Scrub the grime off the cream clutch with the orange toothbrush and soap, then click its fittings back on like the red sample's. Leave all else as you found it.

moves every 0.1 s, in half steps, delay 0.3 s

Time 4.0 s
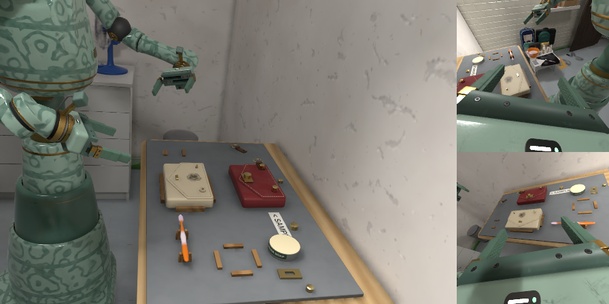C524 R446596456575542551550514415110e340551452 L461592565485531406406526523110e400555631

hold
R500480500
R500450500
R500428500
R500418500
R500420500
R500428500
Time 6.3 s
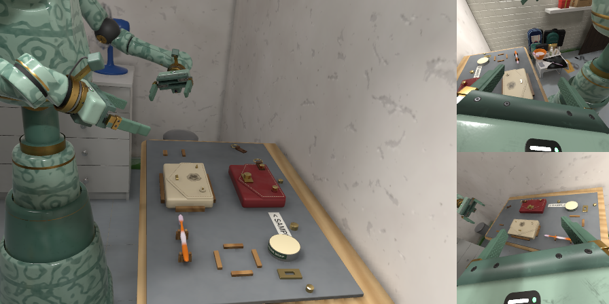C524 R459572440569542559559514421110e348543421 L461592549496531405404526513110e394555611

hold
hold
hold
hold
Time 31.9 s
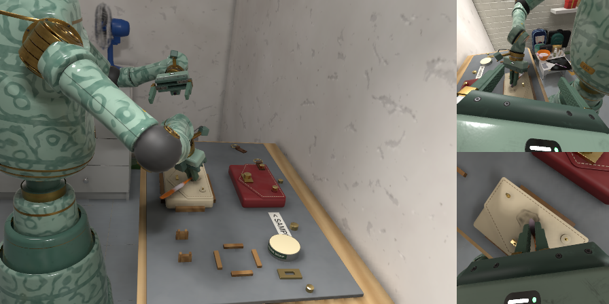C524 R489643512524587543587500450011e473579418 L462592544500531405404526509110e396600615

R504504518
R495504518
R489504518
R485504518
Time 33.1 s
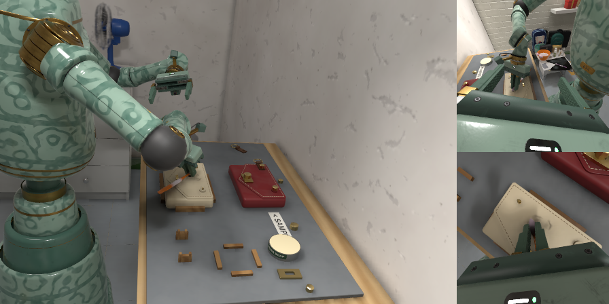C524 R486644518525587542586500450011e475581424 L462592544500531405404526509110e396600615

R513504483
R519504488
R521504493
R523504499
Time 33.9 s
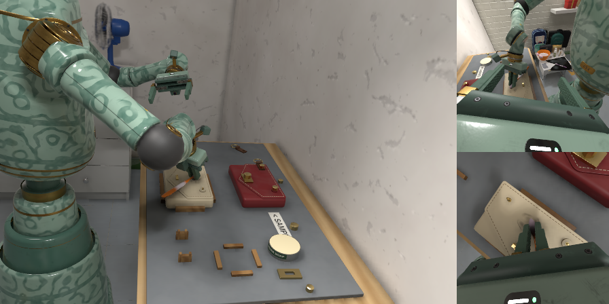C524 R490644514524587542587500450011e474579420 L462592544500531405404526509110e396600615

R488504516
R483504512
R479502507
R477502499
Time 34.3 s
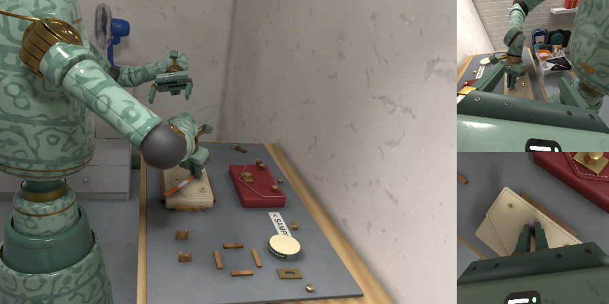C524 R491644517525587542587500450011e475579423 L462592544500531405404526509110e396600615

R479502492
R485502486
R494504481
R502504480
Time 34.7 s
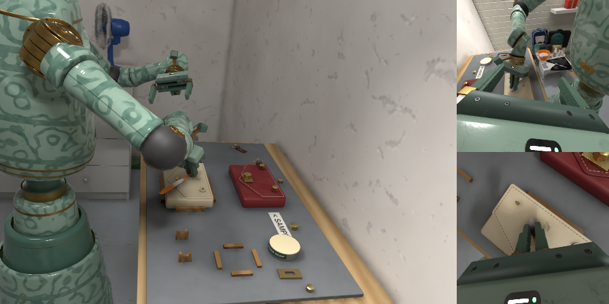C524 R487644518525587542587500450011e475580424 L462592544500531405404526509110e396600615

R511504482
R517504486
R521504493
R521504500
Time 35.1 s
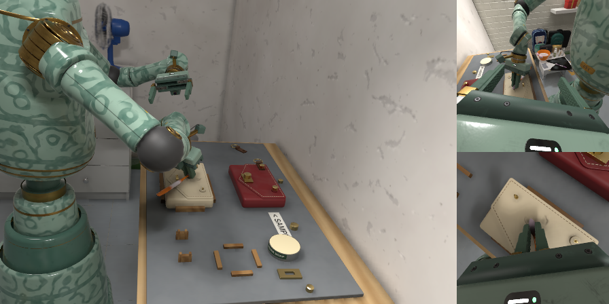C524 R486644515524587543587500450011e474580421 L462592544500531405404526509110e396600615

R518504509
R511504515
R504504518
R493504517
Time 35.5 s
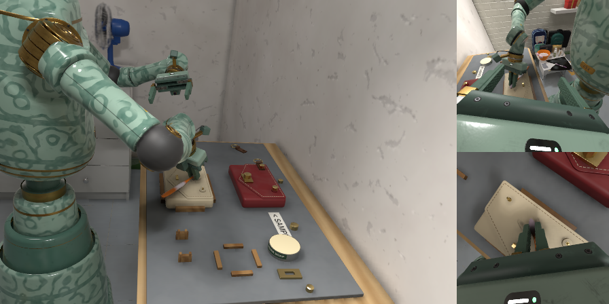C524 R490644514524587542587500450011e474579420 L462592544500531405404526509110e396600615

R486504515
R481502512e504502513
R478502505
R479502500
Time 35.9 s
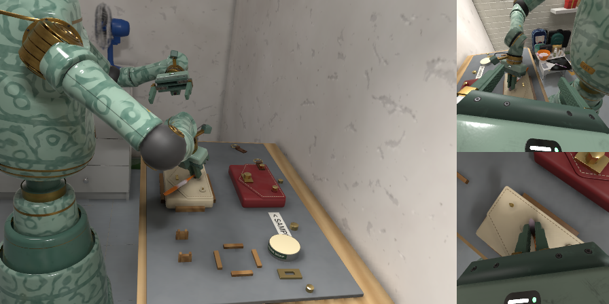C524 R490644517525587542587500450011e475580423 L462592544500531405404526509110e396600615

R481504492
R483504487
R490504482
R498504480
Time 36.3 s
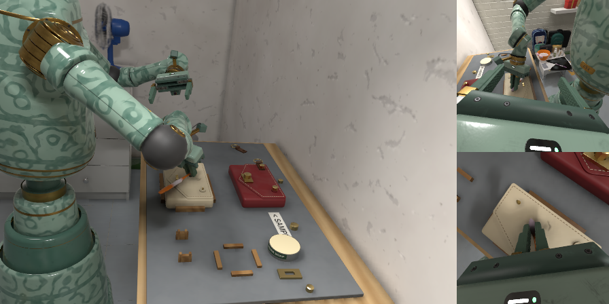C524 R487644518525587542587500450011e475580424 L462592544500531405404526509110e396600615

R500504485
hold
hold
hold
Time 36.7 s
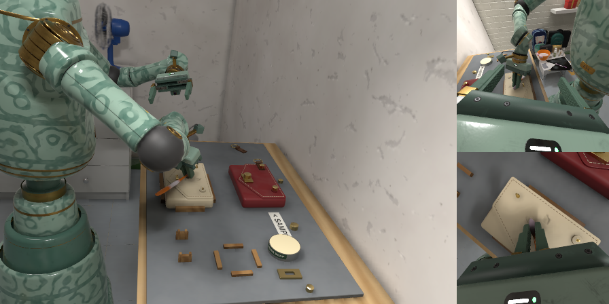C524 R485644515525587543587500450011e474580421 L462592544500531405404526509110e396600615

R502504506
R506504513
R513504515
R516504510
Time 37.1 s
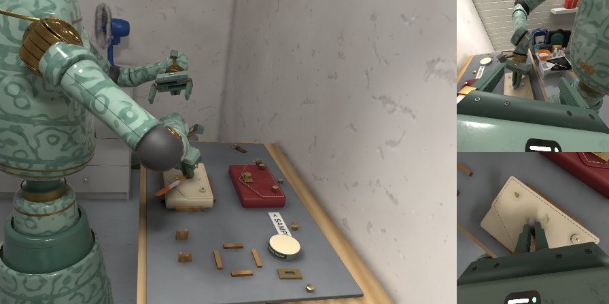C524 R485644515525587542587500450011e474580421 L462592544500531405404526509110e396600615

R520504504
R520504498
R520504489
R513504483
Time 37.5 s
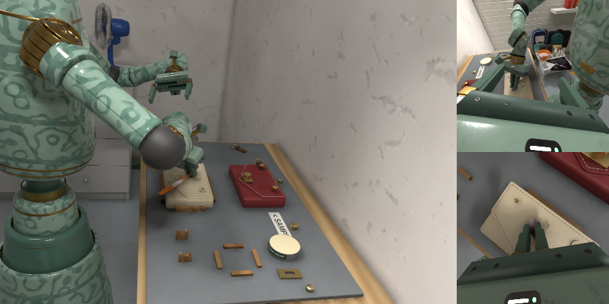C524 R487644517524587542587500450011e475580423 L462592544500531405404526509110e396600615

R505504482
R496504480
R487504485
R481504492
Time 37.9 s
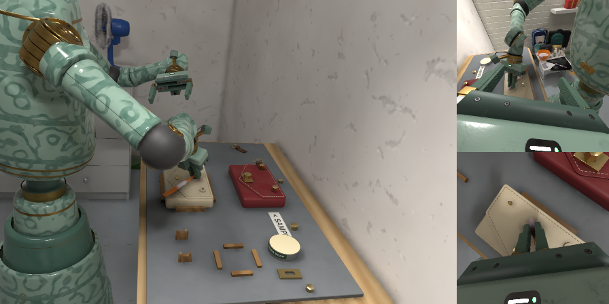C524 R491644515524587543587500450011e474579422 L462592544500531405404526509110e396600615

R479504500
R479504507
R483504514
R489504518
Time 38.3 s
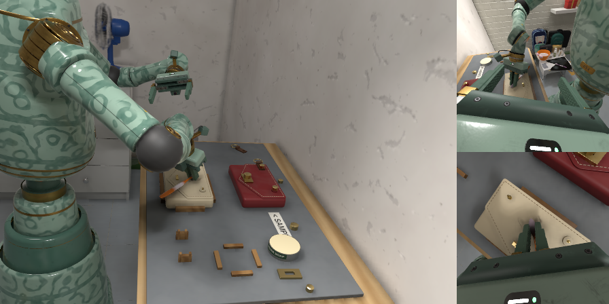C524 R488644513525587542586500450011e473579419 L462592544500531405404526509110e396600615

R496504520
R504504518
R513504515
R519504508
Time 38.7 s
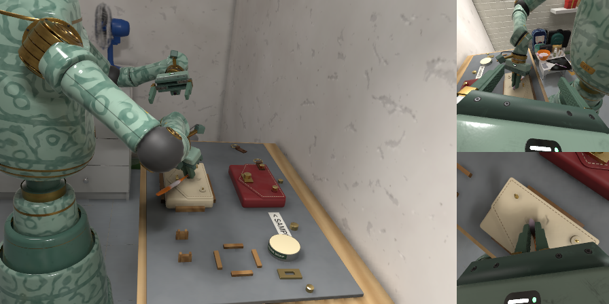C524 R486644516525587542586500450011e474580422 L462592544500531405404526509110e396600615

R521504500e506492504
R521504493
R519504488
R515504482
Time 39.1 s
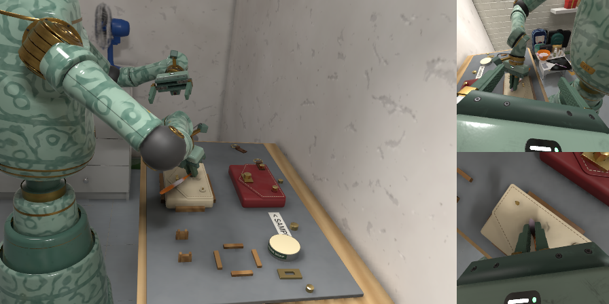C524 R488644518524587542587500450011e475581424 L462592544500531405404526509110e396600615

R510504480
R502504479
R492504482
R485504486
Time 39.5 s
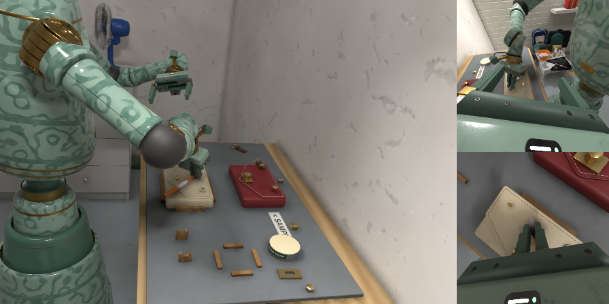C524 R491644516524587543587500450011e475579423 L462592544500531405404526509110e396600615

R481504492
R479504498
R478504505
R480504511
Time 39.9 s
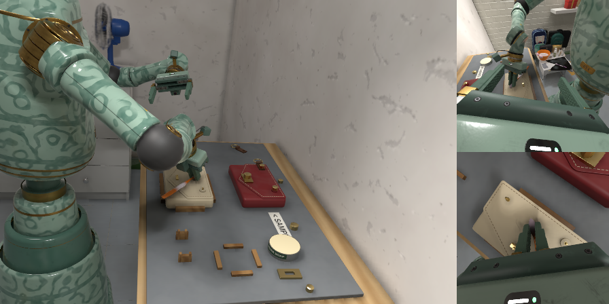C524 R490644513525587543587500450011e474578419 L462592544500531405404526509110e396600615

R484504516
R487504519
R496504520
R506504519
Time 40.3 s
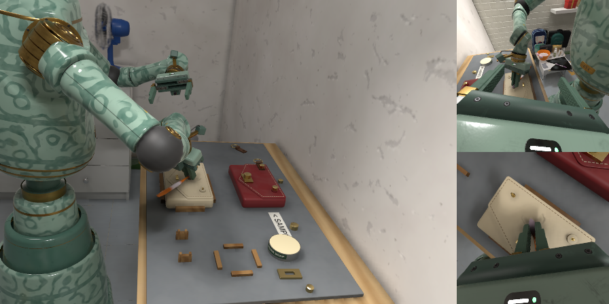C524 R486644514525587542586500450011e473579420 L462592544500531405404526509110e396600615

R514504512
R518504505
R520504498
R521504493
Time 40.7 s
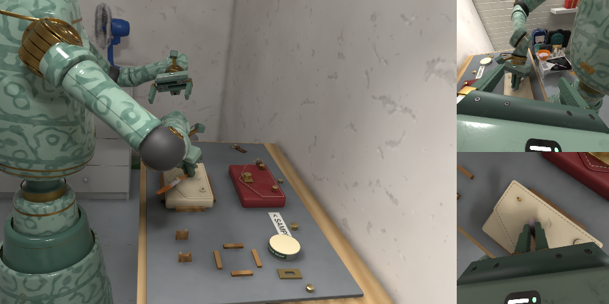C524 R486644518524587542587500450011e474581424 L462592544500531405404526509110e396600615

R519504488
R518504484
R515504481
R510504480
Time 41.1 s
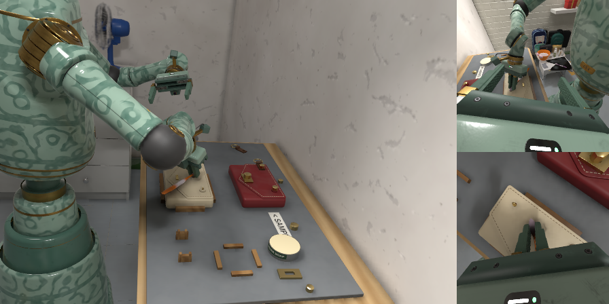C524 R490644518524587543587500450011e475580424 L462592544500531405404526509110e396600615

R504504480
R497504478
R489504480
R485504486
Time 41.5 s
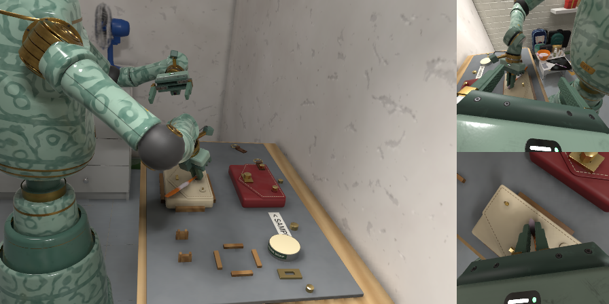C524 R492644515524587543587500450011e474579421 L462592544500531405404526509110e396600615

R487504494
hold
hold
hold
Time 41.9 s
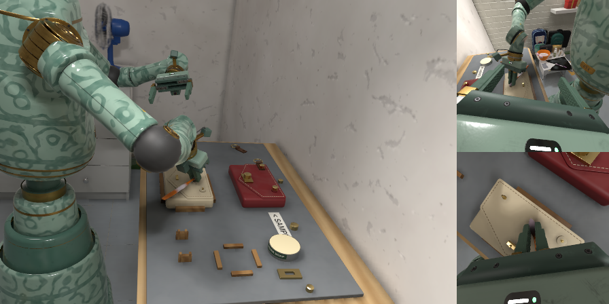C524 R491644511525587543586500450011e473578418 L462592544500531405404526509110e396600615

R496504506
R496504514
R502504518
R510504518e511498520
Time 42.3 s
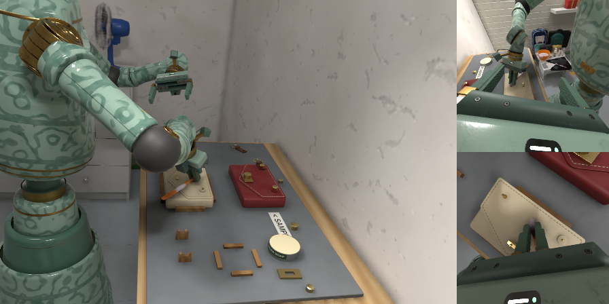C524 R490644511525587542586500450011e473578417 L462592544500531405404526509110e396600615

R516504510
R518504498
R518504490
R513504483
